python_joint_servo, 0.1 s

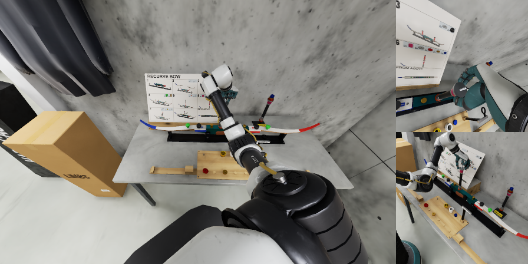R joints 37 32 85 -5 -103 53, 498 -538 317, 0 -1 -100, 33 -94 1, 37, tips 15 20 125, 24 72 126, 6 73 125, -10 43 56, -22 42 51. Torso joints 442. Base. Head -34 47. Camera 58 -51 756, 56 -38 -73, -57 -82 0
arm.servo_j([0.652, 0.563, 1.478, -0.094, -1.804, 0.917])
arm.gripper.move(0.037)
arm.move_thumb(0.015, 0.020, 0.125)
arm.move_index(0.024, 0.072, 0.126)
arm.move_middle(0.006, 0.073, 0.125)
arm.move_ring(-0.010, 0.043, 0.056)
arm.move_little(-0.022, 0.042, 0.051)
torso.move(0.442)
base.move(0.000, 0.000, 0.000)
head.move(-0.601, 0.820)

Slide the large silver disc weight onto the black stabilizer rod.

arm.servo_j([0.652, 0.562, 1.478, -0.095, -1.804, 0.917])
arm.gripper.move(0.045)
arm.move_thumb(0.015, 0.016, 0.125)
arm.move_index(0.024, 0.077, 0.126)
arm.move_middle(0.006, 0.078, 0.125)
arm.move_ring(-0.011, 0.042, 0.057)
arm.move_little(-0.021, 0.041, 0.052)
base.move(0.000, 0.000, -0.001)
